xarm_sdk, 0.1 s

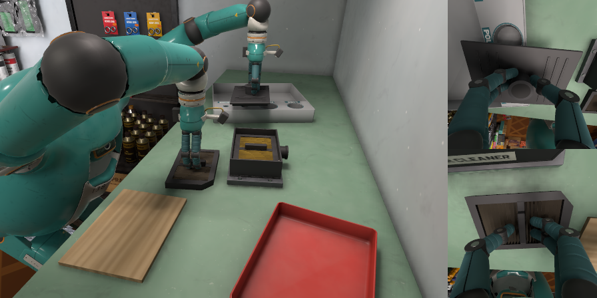R 412 -35 33, 0 0 -100, 8 -100 0, 25, tips 0 -22 145, 12 20 146, -12 20 147. L 527 310 120, 1 0 -100, 9 -100 0, 24, tips 0 21 145, 12 -15 146, -12 -25 147. Base. Camera 587 -649 402, -14 87 -47, 99 17 1
right.set_servo_cartesian([411.9, -34.7, 32.7, 179.9, -0.2, 4.6])
right.set_gripper_position(168)
right.move_thumb(0.0, -21.7, 145.3)
right.move_index(11.5, 20.4, 146.5)
right.move_middle(-11.5, 20.5, 146.5)
left.set_servo_cartesian([526.5, 310.1, 119.6, 179.8, -0.3, 5.1])
left.set_gripper_position(159)
left.move_thumb(0.0, 20.6, 145.0)
left.move_index(11.5, -14.9, 145.6)
left.move_middle(-11.5, -25.4, 146.5)
base.move(0.0, 0.0, 0.0)

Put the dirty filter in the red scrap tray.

right.set_servo_cartesian([412.7, -35.2, 30.7, 179.9, -0.3, 4.6])
right.set_gripper_position(109)
right.move_thumb(0.0, -17.7, 145.3)
right.move_index(11.5, 15.4, 146.5)
right.move_middle(-11.5, 15.5, 146.5)
left.set_servo_cartesian([526.5, 310.2, 120.0, 179.8, -0.3, 5.1])
left.set_gripper_position(56)
left.move_thumb(0.0, 6.5, 139.9)
left.move_index(11.5, -15.5, 145.7)
left.move_middle(-11.5, -0.9, 136.8)
